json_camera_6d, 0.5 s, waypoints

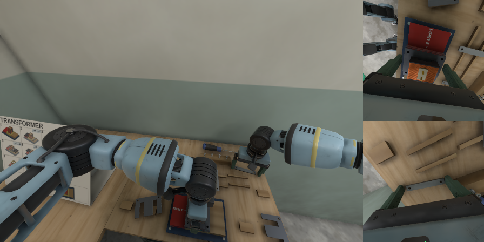R 300 227 604, 1 79 61, -94 -20 27, 104. L 47 297 437, -1 79 62, 16 -61 78, 104. Head 0 38. Camera 565, 0 -79 -62
{"right": {"position": [0.300, 0.227, 0.604], "rotation": [-0.332, 0.577, -0.746, -0.943, -0.197, 0.267], "gripper": 0.104}, "left": {"position": [0.047, 0.297, 0.437], "rotation": [-0.988, -0.102, 0.118, 0.156, -0.611, 0.777], "gripper": 0.104}, "head": [0.000, 0.665]}

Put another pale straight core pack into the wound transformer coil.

{"right": {"position": [0.299, 0.215, 0.593], "rotation": [-0.315, 0.580, -0.751, -0.949, -0.187, 0.253], "gripper": 0.085}, "left": {"position": [0.041, 0.286, 0.430], "rotation": [-0.988, -0.102, 0.118, 0.156, -0.612, 0.775], "gripper": 0.106}, "head": [-0.001, 0.666]}
